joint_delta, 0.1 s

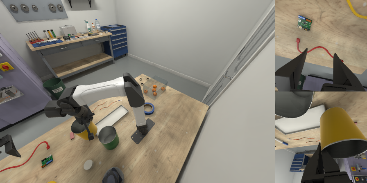R joints 52 7 91 73 116 55, 287 -75 150, 44 -16 -89, 12 99 -12, 2. L joints -1 25 77 79 87 2, 397 295 108, -1 -5 -100, -5 100 -5, 75. Camera -104 -61 650, 49 -53 -69, -73 -68 0

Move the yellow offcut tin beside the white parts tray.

R533553467482501498498
